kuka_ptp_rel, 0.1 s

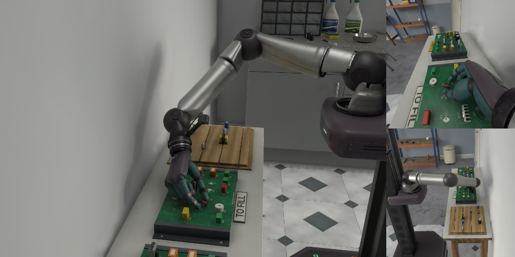R joints 23 83 59 81 -12 46 -44, 472 275 25, -59 25 -77, 37 93 2, 13, tips 16 27 125, 15 67 125, 6 43 74, -10 40 66, -21 39 59. Torso joints 642. Base. Camera 347 1111 586, 15 -91 -39, -99 -17 -1

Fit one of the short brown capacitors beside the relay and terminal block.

PTP_REL {A1 0.09, A2 -0.08, A3 0.02, A4 0.11, A5 0.02, A6 0.01, A7 0.01}
GRIP(3.7)
SET_index({index_x 0.0, index_y -1.0, index_z 0.1})
